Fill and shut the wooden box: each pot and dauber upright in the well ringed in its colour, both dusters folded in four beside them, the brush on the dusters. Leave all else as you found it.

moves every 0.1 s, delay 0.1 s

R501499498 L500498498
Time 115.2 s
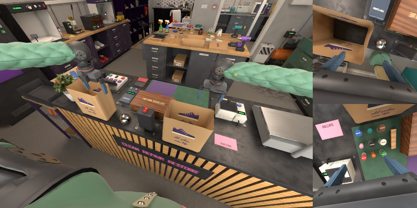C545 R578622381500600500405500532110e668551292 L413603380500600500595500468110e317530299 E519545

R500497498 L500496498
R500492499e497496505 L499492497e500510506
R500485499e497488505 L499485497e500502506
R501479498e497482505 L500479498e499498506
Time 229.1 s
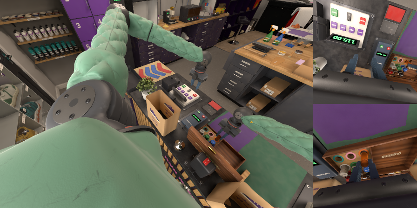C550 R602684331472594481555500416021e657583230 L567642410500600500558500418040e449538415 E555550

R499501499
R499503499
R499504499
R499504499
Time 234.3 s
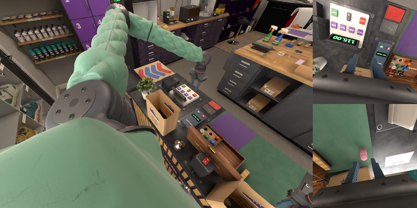C550 R646684241472594481555500417036e662567141 L567642412500600500558500418040e449538416 E555550

R499508499
R499511499
R498513500
R498511500
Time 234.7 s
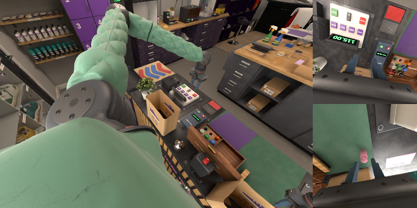C550 R646688241471594481555500417036e662570143 L567642412500600500558500418040e449538417 E555550

R499507499
R500502498
hold
R499499499
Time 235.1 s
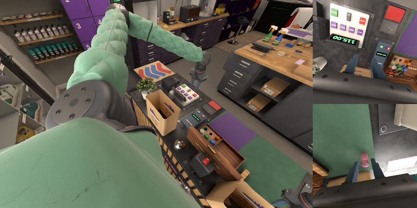C550 R646691241471594481555500417036e662571144 L567642412500600500558500418040e449538416 E555550

hold
hold
hold
R500499499500499500497
hold
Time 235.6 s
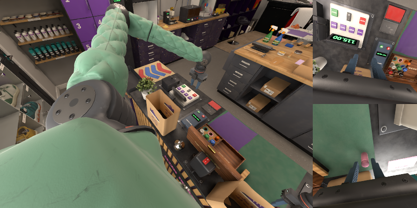C550 R646691241472594481556500417033e662571144 L567642412500600500558500418040e449538416 E555550

R499499499500500499497
hold
R500499498500500500497
hold
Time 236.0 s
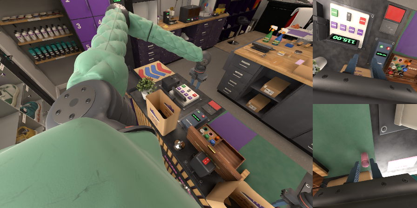C550 R646691241472594481556500417027e663571144 L567642412500600500558500418040e449538416 E555550

R500499499500500500497
hold
R499499499500500500497
hold
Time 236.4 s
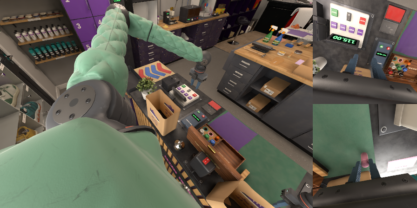C550 R646691241472594481556500417022e663571144 L567642412500600500558500418040e449538416 E555550

R499499499500500500497
hold
R500499499500500500497
R500499498500500500497
R499499498500500500497
R499499499
hold
R500492499
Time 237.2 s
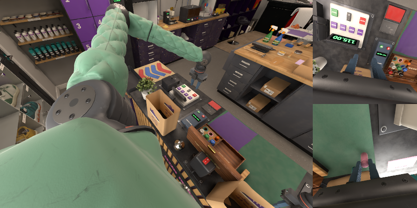C550 R646691241472594481556500417021e663571145 L567642412500600500558500418040e449538416 E555550

R500479498e501491499
R499468499501501500500e501485496
R498462500e501483496
R495463508
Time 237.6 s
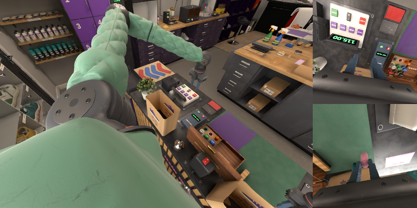C550 R645681241472594482555500416021e662565140 L567642412500600500558500418040e449539416 E555550

R488468523
R483476534
R482486537
R482493538
